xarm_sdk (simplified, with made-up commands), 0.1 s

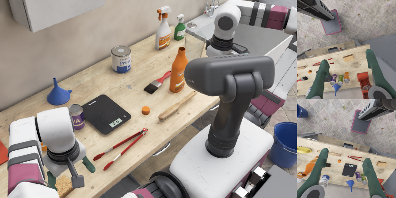R 261 -280 430, 0 1 -100, 2 100 1, 94. L 271 287 395, 0 -2 -100, -1 100 -2, 100. Camera -143 464 1080, 50 -53 -69, -70 -71 4
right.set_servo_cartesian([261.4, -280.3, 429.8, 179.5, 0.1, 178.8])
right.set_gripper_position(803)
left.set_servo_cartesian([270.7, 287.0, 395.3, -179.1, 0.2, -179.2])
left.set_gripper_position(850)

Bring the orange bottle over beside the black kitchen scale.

right.set_servo_cartesian([271.6, -288.8, 424.7, 177.2, -0.1, 173.8])
right.set_gripper_position(527)
left.set_servo_cartesian([274.5, 283.2, 387.1, -174.6, 0.1, -176.2])
